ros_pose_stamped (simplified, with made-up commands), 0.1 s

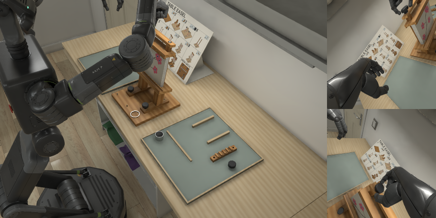R 553 37 1233, -14 4 -99, 84 53 -10, 20, tips 17 23 124, 15 71 125, 7 45 70, -10 42 61, -22 41 57. L 497 344 1191, 0 0 -100, -87 50 0, 37, tips 15 -21 124, 21 -73 125, 4 -73 125, -12 -73 122, -27 -75 109. Base. Camera -40 -1010 1887, 37 61 -70, 85 -53 0
right_pose: {position: {x: 0.5532, y: 0.0371, z: 1.2335}, orientation: {x: -0.486, y: -0.871, z: 0.016, w: 0.069}}
right_gripper: {position: 0.0199}
right_thumb: {thumb_x: 0.0171, thumb_y: 0.0230, thumb_z: 0.1237}
right_index: {index_x: 0.0148, index_y: 0.0712, index_z: 0.1248}
right_middle: {middle_x: 0.0066, middle_y: 0.0446, middle_z: 0.0698}
right_ring: {ring_x: -0.0098, ring_y: 0.0422, ring_z: 0.0615}
right_little: {little_x: -0.0219, little_y: 0.0408, little_z: 0.0567}
left_pose: {position: {x: 0.4972, y: 0.3443, z: 1.1905}, orientation: {x: -0.500, y: 0.866, z: 0.001, w: 0.001}}
left_gripper: {position: 0.0368}
left_thumb: {thumb_x: 0.0150, thumb_y: -0.0211, thumb_z: 0.1243}
left_index: {index_x: 0.0210, index_y: -0.0729, index_z: 0.1254}
left_middle: {middle_x: 0.0037, middle_y: -0.0728, middle_z: 0.1254}
left_ring: {ring_x: -0.0120, ring_y: -0.0734, ring_z: 0.1218}
left_little: {little_x: -0.0272, little_y: -0.0752, little_z: 0.1095}
base: {forward: 0.0000, left: 0.0000, turn_left: 0.000}

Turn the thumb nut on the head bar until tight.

right_pose: {position: {x: 0.5532, y: 0.0369, z: 1.2335}, orientation: {x: -0.487, y: -0.871, z: 0.016, w: 0.069}}
right_gripper: {position: 0.0184}
right_thumb: {thumb_x: 0.0033, thumb_y: 0.0252, thumb_z: 0.1238}
right_index: {index_x: 0.0280, index_y: 0.0686, index_z: 0.1249}
right_middle: {middle_x: 0.0065, middle_y: 0.0446, middle_z: 0.0690}
right_little: {little_x: -0.0215, little_y: 0.0408, little_z: 0.0564}
left_pose: {position: {x: 0.4973, y: 0.3443, z: 1.1905}, orientation: {x: -0.500, y: 0.866, z: 0.001, w: 0.001}}
left_gripper: {position: 0.0371}
left_thumb: {thumb_x: 0.0149, thumb_y: -0.0212, thumb_z: 0.1243}
left_index: {index_x: 0.0210, index_y: -0.0723, index_z: 0.1254}
left_ring: {ring_x: -0.0119, ring_y: -0.0738, ring_z: 0.1219}
left_little: {little_x: -0.0276, little_y: -0.0750, little_z: 0.1094}
base: {forward: -0.0002, left: 0.0001, turn_left: 0.000}
